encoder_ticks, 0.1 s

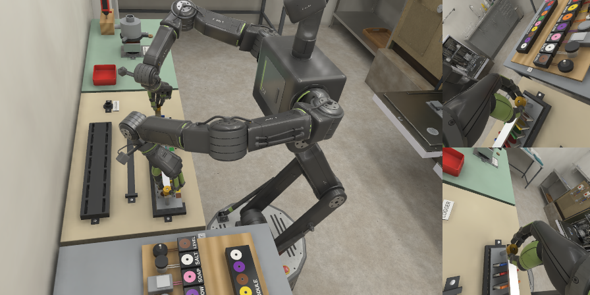R joints 103 33 -118 93 -79 105 1, 439 -254 102, 0 0 -100, -58 -82 0, 21, tips 15 28 124, 24 64 125, 6 64 125, -10 42 56, -22 42 51. L joints 98 17 -116 70 -65 107 13, 475 172 102, 0 -1 -100, 82 -57 1, 20, tips 16 -29 124, 24 -64 125, 6 -64 125, -10 -42 56, -22 -42 51. Torso joints 443. Base. Camera 594 897 947, -26 -69 -67, -96 28 9
3218,2419,700,3108,1146,3244,2060,21,15,28,124,24,64,125,6,64,125,-10,42,56,-22,42,51,3167,2247,734,2843,1304,3265,2195,20,16,-29,124,24,-64,125,6,-64,125,-10,-42,56,-22,-42,51,443,0,0,2048

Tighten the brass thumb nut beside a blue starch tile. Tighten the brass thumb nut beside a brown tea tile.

3188,2429,726,2993,1283,3250,2252,6,17,36,122,23,60,124,6,60,124,-11,43,56,-21,41,52,3220,2236,680,2975,1189,3217,1997,6,13,-36,122,24,-62,124,6,-61,124,-10,-44,55,-21,-42,51,443,0,0,2048
